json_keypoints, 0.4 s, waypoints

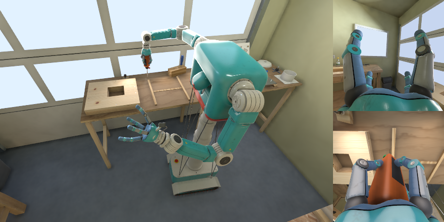R 399 -561 242, 4 1 -100, -77 64 -3, 35, tips 0 -24 122, 25 0 121, 0 25 121, -23 0 122. L 515 280 420, 83 -24 51, -55 -52 65, 126, tips 0 73 123, 73 0 123, 0 -73 123, -73 0 123. Base. Camera 449 718 910, -13 -70 -70, -99 16 3
{"right": {"points": [393.5, -561.6, 362.0, 419.7, -578.4, 242.9, 377.7, -543.1, 241.3], "thumb": [0.0, -23.7, 121.5], "index": [24.9, 0.0, 121.1], "middle": [0.0, 24.6, 121.2], "ring": [-23.4, 0.0, 121.6]}, "left": {"points": [416.4, 308.1, 358.2, 475.1, 241.4, 467.0, 555.9, 318.0, 372.4], "thumb": [0.0, 72.7, 123.1], "index": [72.8, 0.0, 123.1], "middle": [0.0, -72.8, 123.1], "ring": [-72.8, 0.0, 123.1]}, "base": [0.0, 0.0, 0.000]}

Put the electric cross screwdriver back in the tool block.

{"right": {"points": [251.9, -638.4, 362.4, 265.8, -656.7, 243.0, 247.4, -621.3, 242.1], "thumb": [0.0, 7.1, 101.6], "index": [-17.1, 0.0, 90.1], "middle": [0.0, -16.7, 90.7], "ring": [17.2, 0.0, 89.7]}, "left": {"points": [416.0, 308.4, 357.9, 474.7, 241.7, 466.8, 555.4, 318.3, 372.1]}, "base": [-0.1, 0.0, 0.000]}
